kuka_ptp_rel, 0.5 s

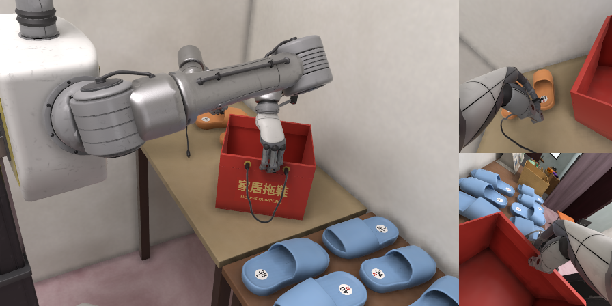R joints 96 26 -111 70 -73 96 -11, 589 -105 962, -1 1 -100, -42 -91 0, 5, tips 17 40 134, 25 62 135, 6 59 134, -11 54 131. L joints 24 23 -16 112 12 -93 46, 650 251 945, 4 -16 -99, -96 -26 1, 0, tips 18 -39 122, 20 -62 123, 7 -49 68, -11 -46 60. Torso joints 781. Base. Camera -97 -794 1619, 51 66 -55, 82 -56 9

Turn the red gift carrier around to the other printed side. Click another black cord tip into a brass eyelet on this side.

R: PTP_REL {A1 2.32, A2 0.89, A3 -1.78, A4 0.29, A5 -15.49, A6 -9.36, A7 -28.09}
R: GRIP(0.0)
R: SET_thumb({thumb_x -1.1, thumb_y 0.1, thumb_z 0.6})
L: PTP_REL {A1 3.68, A2 -3.80, A3 -3.67, A4 -1.98, A5 -3.21, A6 -2.04, A7 2.57}
L: GRIP(0.3)
